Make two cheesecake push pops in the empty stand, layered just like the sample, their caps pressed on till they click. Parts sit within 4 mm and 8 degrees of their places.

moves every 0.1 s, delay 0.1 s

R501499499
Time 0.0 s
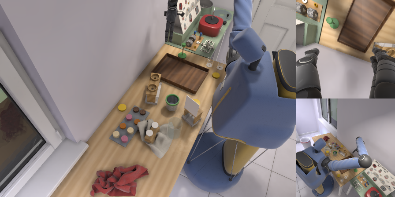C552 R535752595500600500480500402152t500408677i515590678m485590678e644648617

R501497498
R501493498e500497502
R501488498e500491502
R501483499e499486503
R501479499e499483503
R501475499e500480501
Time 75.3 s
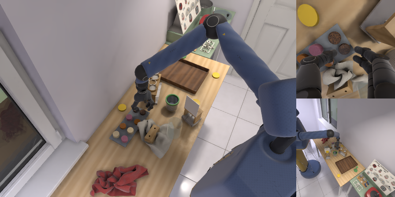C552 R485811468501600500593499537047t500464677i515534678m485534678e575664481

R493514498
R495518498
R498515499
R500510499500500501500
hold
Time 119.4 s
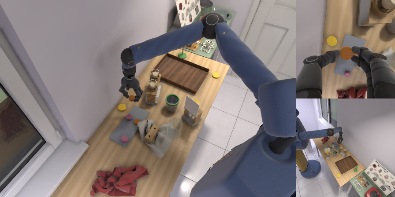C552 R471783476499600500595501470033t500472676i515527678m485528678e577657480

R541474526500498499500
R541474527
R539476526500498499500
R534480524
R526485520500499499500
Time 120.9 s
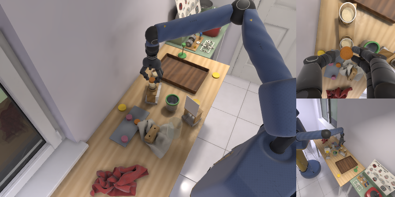C552 R500769496500600500597500475033t500472676i515527678m485528678e603648486

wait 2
R501502503
R502507508
R502511508
R501511506
R501509502
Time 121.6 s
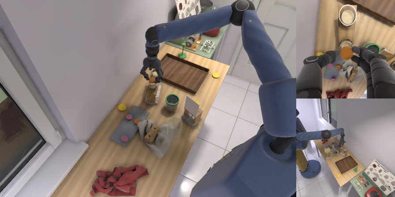C552 R500773499500600499597500475033t500472676i515527678m485528678e603651487

R500507499
R500504498
hold
hold
Rt500503499i500497499m500497499
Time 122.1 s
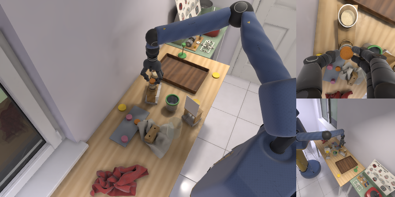C552 R501776500500600500597500475033t500472676i515527678m485528678e603652488

R500498499t500501500i500500501m500499500
Rt500499500i500502500m500502500
R500496498t500497500i500503500m500503500
R500489498t500496500i500504500m500504500
R499481496500499500500t500494500i500506500m500505500
R494480486500494500500
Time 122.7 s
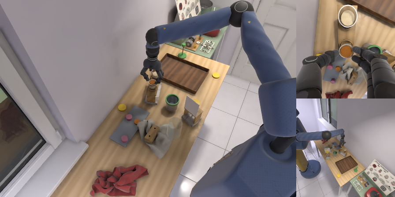C552 R501773500500600500597500475040t500468676i515531678m485531678e604650487

R488484475500487500500i500503500
R483495467501483500500e482492492
R481508463500482500500
R482518463500482500500
R483521466500482500500
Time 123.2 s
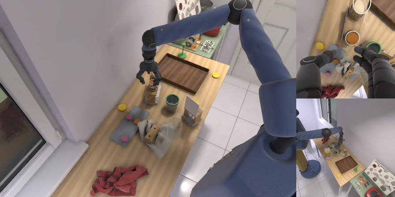C552 R493771486500600500600500500048t500464676i515534678m485535678e595647484

R484523467500482500500
R483523467500482501500
R484524468500482501500
R485526468500482500500
R486527469500482500500e474512492
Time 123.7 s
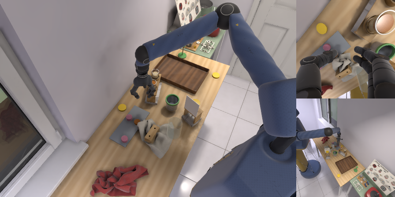C552 R484784470500600500594500533048t500464676i515534678m485535678e581653481

R487528469500481501500e475512492
R487528470500482501500
R488529471500482501500
R490529474500483501500
R492528476500484501500
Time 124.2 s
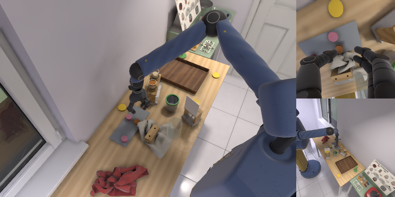C552 R477800455500600500578500563048t500464676i515534678m485535678e568660476

R495523483500488500500
R497517490500492500500
R499511496500496500500
R500507498
R500503498
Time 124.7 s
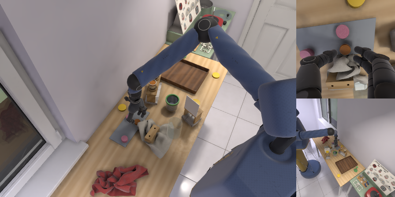C552 R475811449500600500567500575048t500464676i515534678m485535678e563665475

R500501498
R499500498
hold
hold
hold
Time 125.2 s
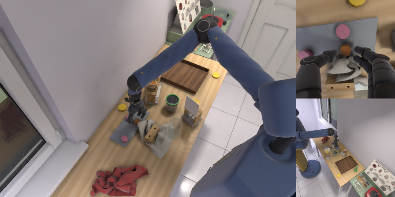C552 R475812449500600500567500574048t500464676i515534678m485535678e563665475

R500502498500493501500
R499507496500487501500
R499510496501486500500
R499510498501487500500
R499510499500492500500
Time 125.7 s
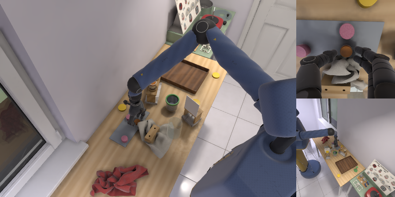C552 R475816448500600500551500586048t500464676i515534678m485535678e561666474

R500510499500497500500
R501507499
R500502499
R500500499
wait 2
R500499499t500508500i500491500m500492500
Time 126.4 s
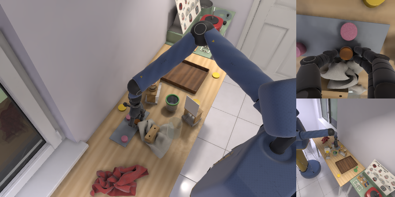C552 R475819448500600501549500587047t500464676i515534678m485534678e560668473

Rt500502500i500498500m500499500
Rt500505499i500496499m500496499
Rt500508498i500494498m500493498
hold
Rm500494499
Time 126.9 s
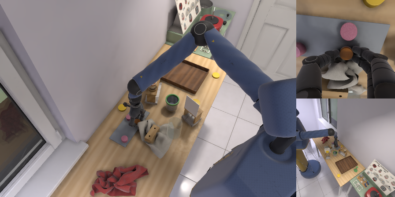C552 R475819448500600500549500587034t500472676i515527677m485528677e560668474

Ri500495500
Rt500505499
Rm500494499
R499497498t500506499i500496499
R499491499
R500484500500501500500
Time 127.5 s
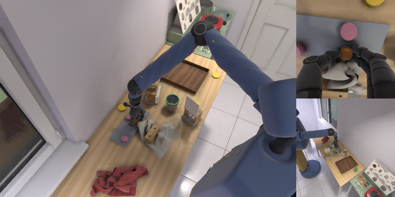C552 R474818448500600500549500587033t500472676i515526678m485528678e560667474

R499474503500506500500e506485500
R498465507500511500500
R497461515500516500500
R497463521500518499500
R497467526500518499500
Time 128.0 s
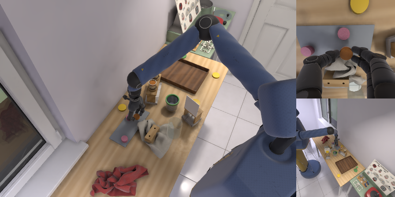C552 R474803454499600501564500577033t500472676i515526678m485528678e566658475

R497469530500518499500
R498471532500519500500
R499472533500519500500
R502474534500519500500
R504476535500518499500
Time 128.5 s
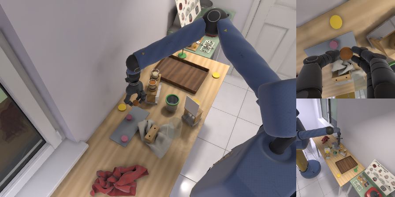C552 R473787471499600500586501551033t500472676i515526678m485528678e574654478

R506478536500518499500
R507478535500518500500
R511479535501519500500
R514479535501519500500e513495505
R516481534500518499500
